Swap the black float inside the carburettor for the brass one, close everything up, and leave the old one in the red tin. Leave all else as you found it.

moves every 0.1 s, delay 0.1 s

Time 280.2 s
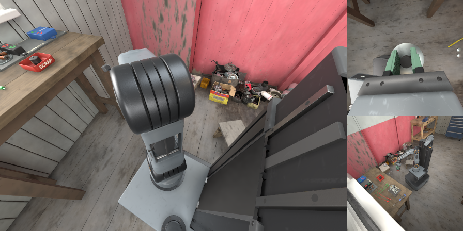C555 R433614360449585512524500597027e488536284 E438555

R500479500e500479501
R500478500e500479501
R500480500e500479501
R500479500e500479501
R500478500e500479500
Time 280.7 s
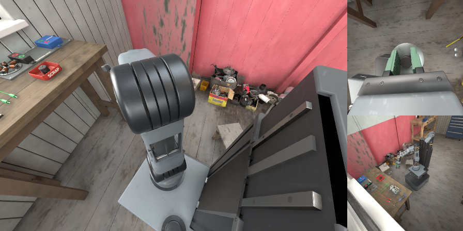C555 R433615360449585512524500597027e488536284 E438555

R500478500e500479500
R500478500e500479500
R500479500e500479501
R500480500e500479501
R500479500e500479501
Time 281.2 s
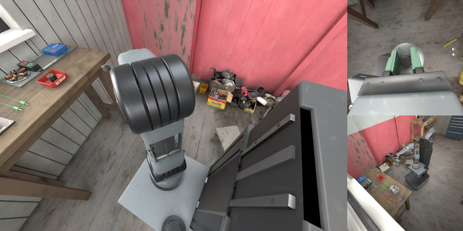C555 R433614360449585512524500597027e488536284 E438555

R500479500e500479501
R500478500e500479500
R500479500e500479500
R500478500e500479500
R500480500e500479501
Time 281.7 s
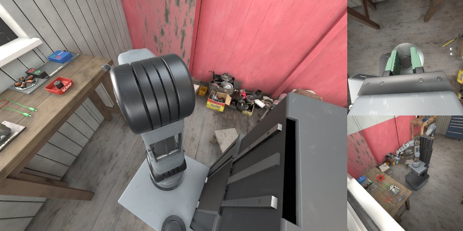C555 R432614360449585512524500597027e488536284 E438555

R500479500e500479501
R500479500e500479500
R500478500e500480500
R500480500e500480500
R500480500e500480501
